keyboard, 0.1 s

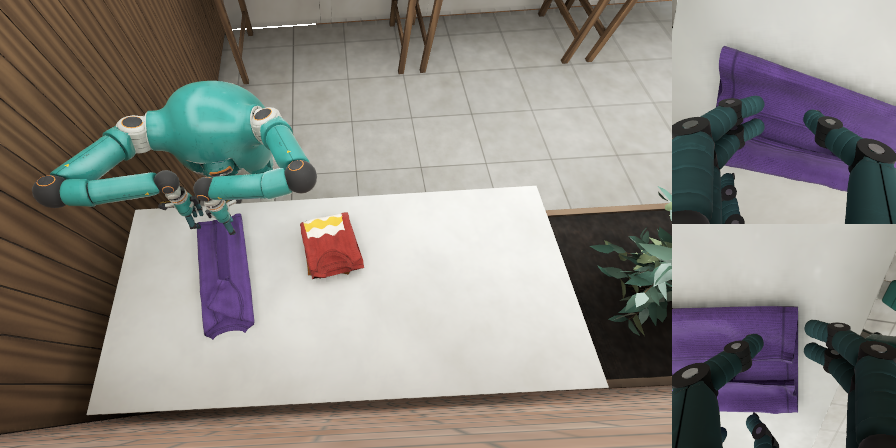R -557 1105 558, 2 100 -6, -22 7 97, 36, tips 0 -27 146, 12 26 147, -12 26 147. L -426 1092 523, -1 100 -5, 50 -4 -87, 35, tips 0 26 146, 12 -25 147, -12 -26 147. Base. Camera 1963, -3 90 43, 100 4 0

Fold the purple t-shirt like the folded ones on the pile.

R> f2 x1 L> a1 f2 w10 e3
